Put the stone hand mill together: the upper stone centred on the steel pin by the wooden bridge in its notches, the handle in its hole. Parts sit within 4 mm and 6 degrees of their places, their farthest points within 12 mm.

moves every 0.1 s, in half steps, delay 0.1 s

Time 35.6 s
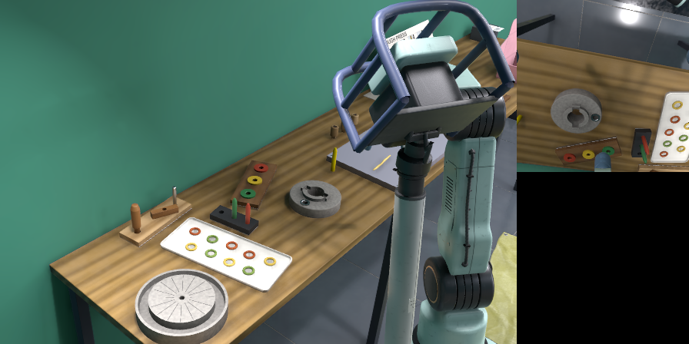C533 R602701595500600499413500451142t500418647i571541647m429541647e609625509

hold
B504501503
B513505511
B526510522
B538515532
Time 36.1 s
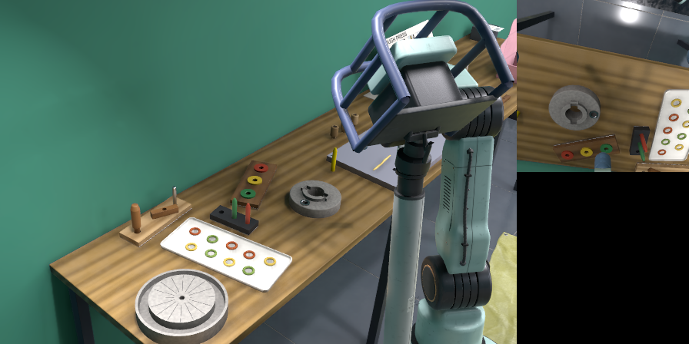C533 R598701596500600500414499449142t500418647i571541647m429541647e607625511

B547520540
B554523546
B557524549
B556523549
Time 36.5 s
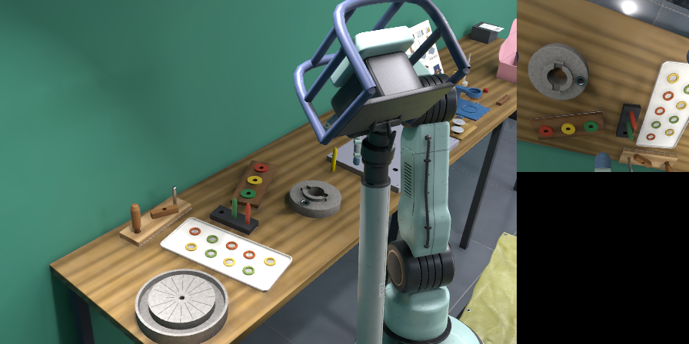C533 R566701608500600499421500439142t500418647i571541647m429541647e589625522

B552522546
B547520541
B537515532
B526510522
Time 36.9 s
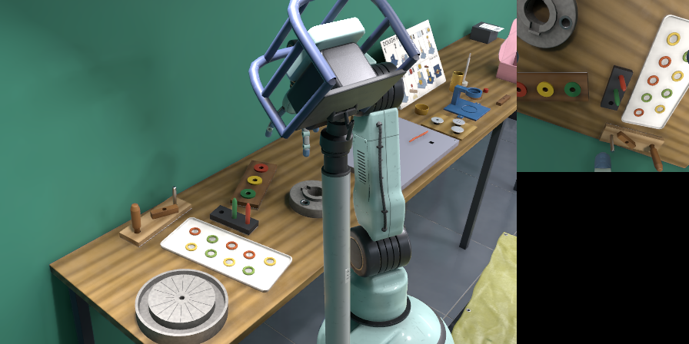C533 R532701615501600499430500429142t500418647i571541647m429541647e565625534

B513505511
hold
hold
hold
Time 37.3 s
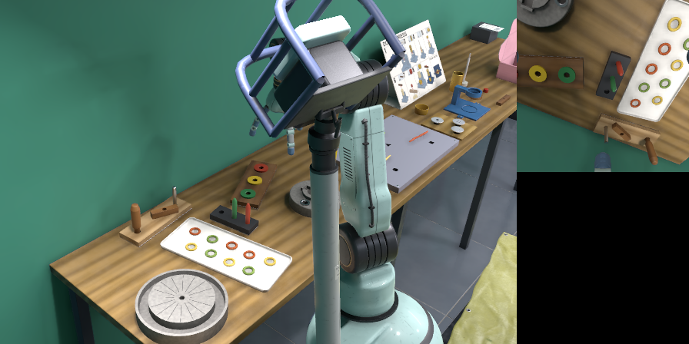C533 R525701616500600499432500427142t500418647i571541647m429541647e558625537

hold
hold
hold
hold
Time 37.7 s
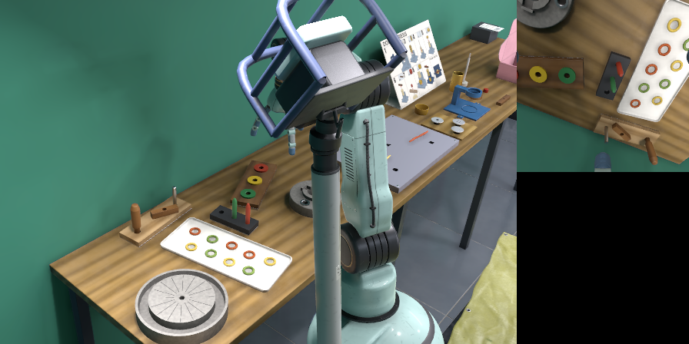C533 R525701616500600499432500427142t500418647i571541647m429541647e558625536

R476514504500496500500t500507500i494497500m506497500
R449528511500492502500t500512500i490494500m510494500
R427540515502490502500t500511500i490494500m510494500
R415546516502490502500t500509499i491495499m509495499
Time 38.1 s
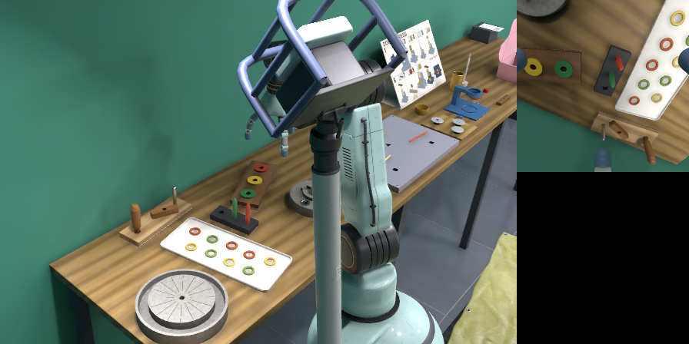C533 R518705617500600499435499424130t500427647i563536647m437536647e556626539

R407550517502490502500t500506500i491495500m509495500
R407550519502490502500t500505500i490495500m510495500
R407552519502488502500t500506500i490494500m510494500
R407552517502490504500t500507500i490494500m510494500
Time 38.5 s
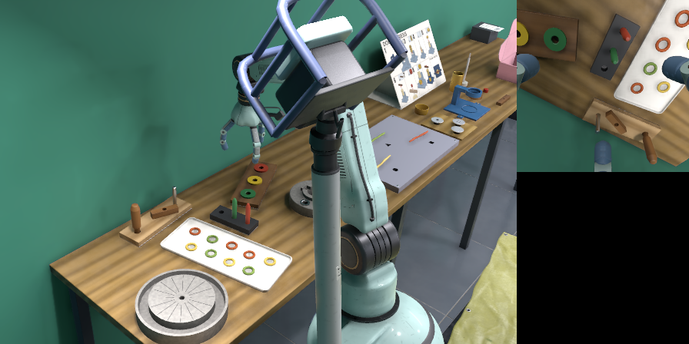C533 R498716621500600501441500419108t500435647i552530647m448530647e547630549

R407552517500490504500t500508500i490494500m510494500
R407550519502490502500t500508500i490494500m510494500
R407550519502490502500t500508500i490494500m510494500
R405552517502490504500t500508500i490494500m510494500
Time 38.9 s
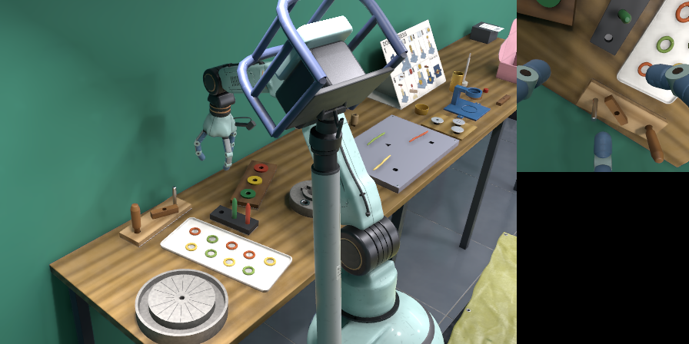C533 R478727624499600502447501415083t500445647i541523647m460523647e535639559

R407554517502490504500t500508500i489494500m511494500
R409554519502490502500t500511500i489494500m511494500
R413556518502490502500t500512500i489494500m511494500
R419556516502490504500t500512500i494496500m506496500
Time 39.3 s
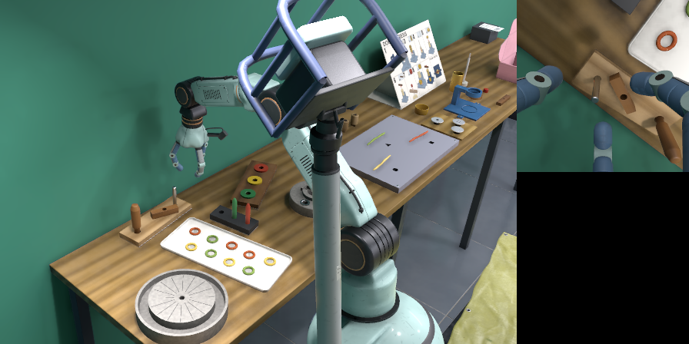C533 R458739628498600502454501411057t500456647i528516647m472517647e522653568

R439552512502490504500t500512500i495497500m505497500
R459546510502490502500t500513500i496498500m504498500
R480526506t500503499i495497498m505497498
Rt500512496i482490492m518490492
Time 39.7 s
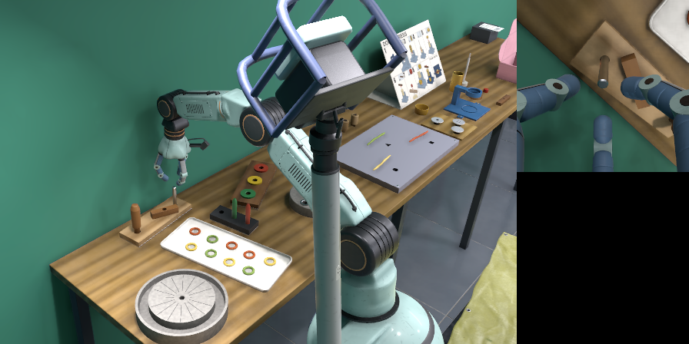C533 R446750631497600503461502408037t500471647i522513647m478513647e512666572

R500500500t500504499i496497498m504497498
Rt500514496i487492494m513492494
R500504500t500499502i509505504m491505504
R500522500
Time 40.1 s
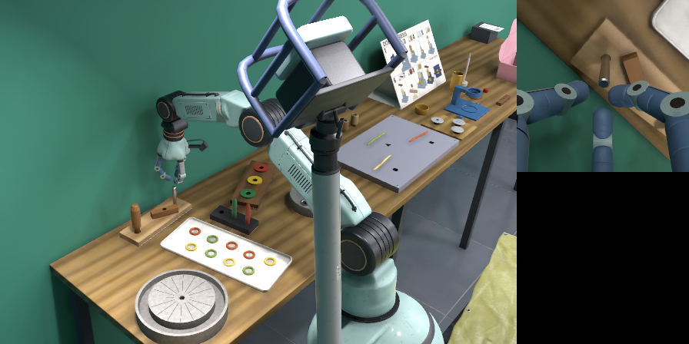C533 R445750631496600503461502408013t500481644i511506642m489506642e511667573

R500542500
R500556500
R500562500
R500552500
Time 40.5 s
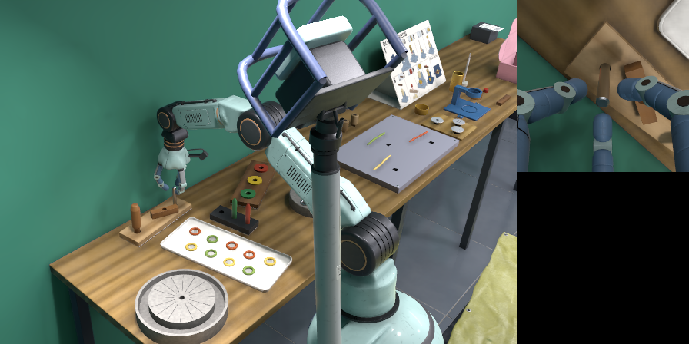C533 R445759631496600503461502408031t500476646i520512646m480512646e510670573

R500538500
R500518500
hold
hold
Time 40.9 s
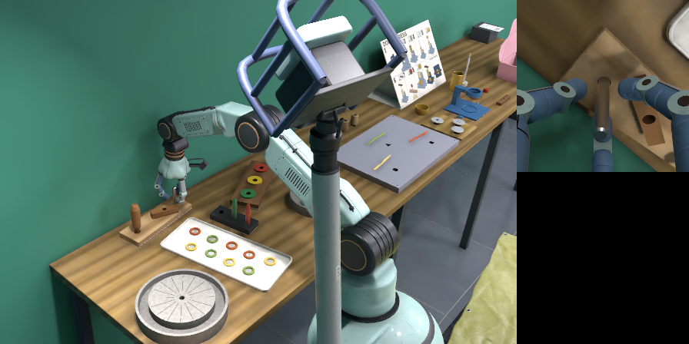C533 R445766631496600503461502408032t500476646i521512646m479512646e509673575

Rt500506500i495497500m505497500
Rt500505499i497498499m504498499
Rt500512495i484491492m516491492
Rt500504500i496498500m504498500
hold
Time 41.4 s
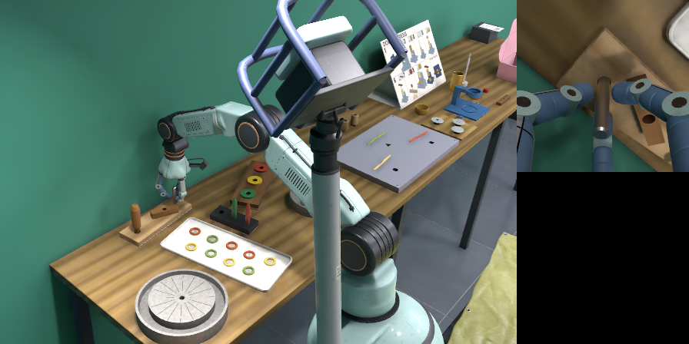C533 R445766631496600503461502408012t500485644i512507643m488507643e509673575

Rt500495502i505503503m495503503
Rt500510495i486492492m514492492
Rt500523487i472484480m528484480
Rt500502502i499500502m501500502
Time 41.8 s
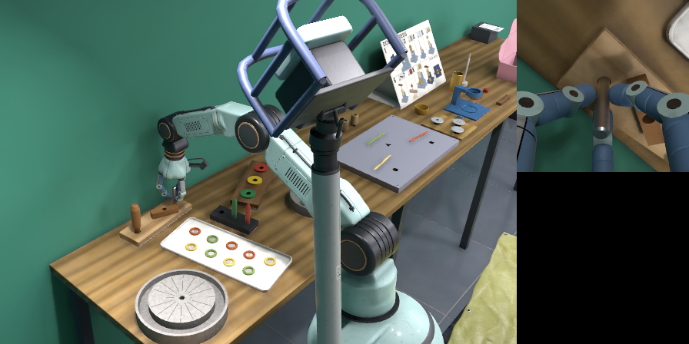C533 R445766631496600503461502408008t500487644i510505644m490505644e509673575

Rt500503499i494497498m505497498
Rt500514491i481489486m519489486
Rt500524483i471483473m529483473
R500498500t500521485i474485477m526485477
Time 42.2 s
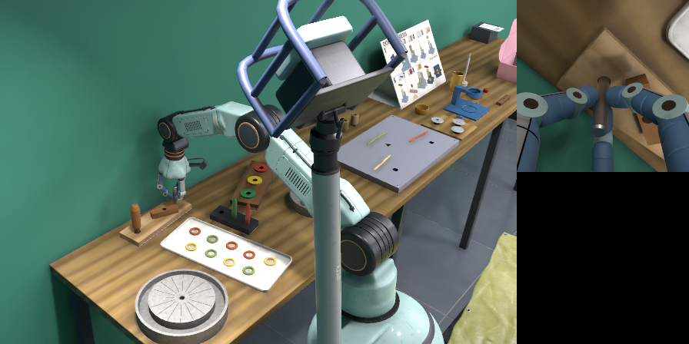C533 R445766631496600503461502408006t500488644i509505644m491505644e509673575

R500472500t500522485i473484476m527484476
R502444498t500523484i472484475m528483475
R503420492
R502404480
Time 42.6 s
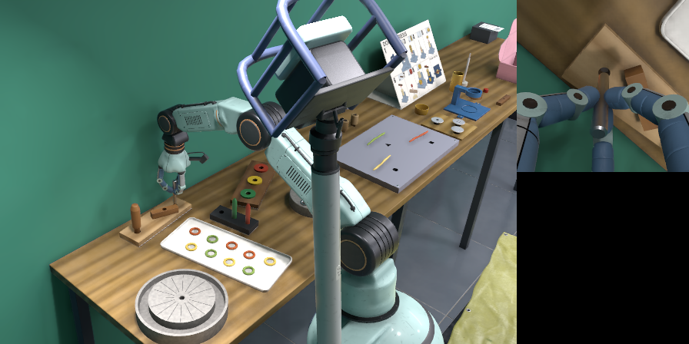C533 R446758630496600503461502408005t500488644i508505643m492505643e510670574

R506406459
R510416439
R514436420500500500500
R515458406
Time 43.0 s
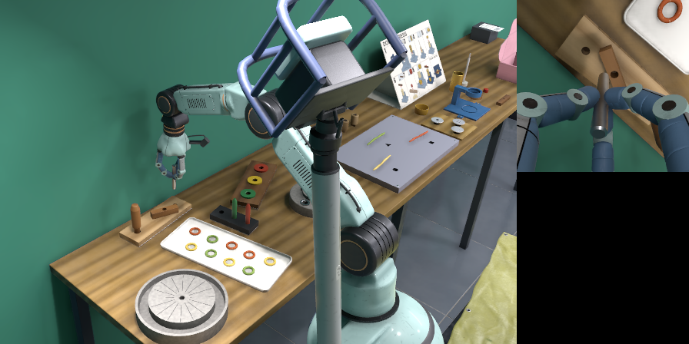C533 R447739620496600504461502408005t500488644i508505643m492505643e515657566

R514478398
R514490394
R516496392
R518498394
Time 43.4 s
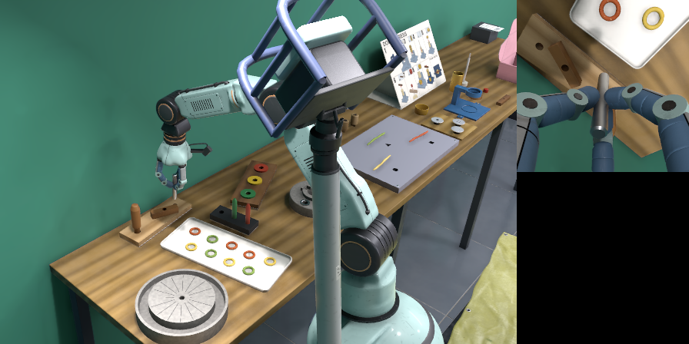C533 R450735598496600504461502408005t500488644i508505643m492505643e522644554

R518500394
R516500396
R516500394
R516500392
